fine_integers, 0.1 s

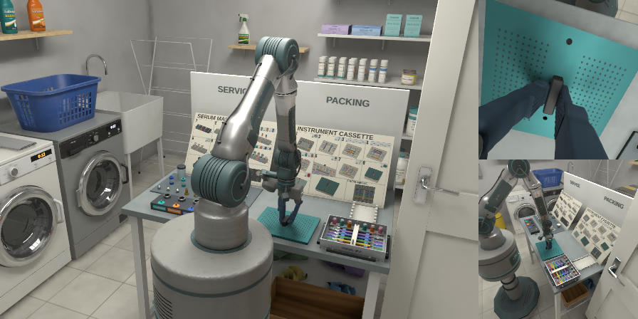R 405 138 24, 1 0 -100, -49 87 0, 15. Base. Camera -521 -818 786, 56 75 -37, 81 -59 2
40495,13778,2420,-7969,30297,-37,1532,0,0,0

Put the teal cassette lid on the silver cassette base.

40845,13358,4735,-7994,30278,-71,875,15,-7,2
